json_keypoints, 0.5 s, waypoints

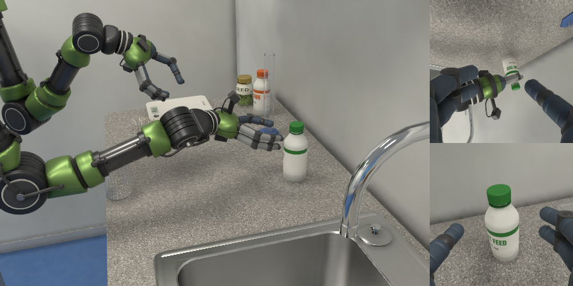R 732 -135 134, 95 -17 -28, -18 -98 0, 84, tips 0 -51 146, 12 50 147, -12 50 147. L 516 21 226, 58 -35 -74, 73 64 26, 52, tips 0 35 145, 12 -34 147, -12 -34 147. Camera 405 -1022 604, 18 87 -47, 97 -23 -5
{"right": {"points": [618.6, -114.9, 167.3, 741.3, -83.8, 134.2, 723.0, -186.5, 134.3], "thumb": [0.0, -51.4, 145.7], "index": [11.5, 50.0, 146.8], "middle": [-11.5, 50.0, 146.8]}, "left": {"points": [447.0, 63.6, 314.2, 542.2, 44.1, 235.1, 490.2, -1.6, 216.4], "thumb": [0.0, 35.1, 145.4], "index": [11.5, -33.6, 146.6], "middle": [-11.5, -33.6, 146.6]}}

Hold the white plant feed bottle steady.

{"right": {"points": [618.6, -115.1, 167.3, 741.3, -83.8, 134.1, 723.1, -186.7, 134.2], "thumb": [0.0, -51.7, 145.7], "index": [11.5, 50.4, 146.8], "middle": [-11.5, 50.4, 146.8]}, "left": {"points": [444.3, 50.1, 326.7, 541.0, 37.1, 248.1, 486.9, -2.0, 221.0], "thumb": [0.0, 35.8, 145.5], "index": [11.5, -34.0, 146.7], "middle": [-11.5, -34.0, 146.7]}}
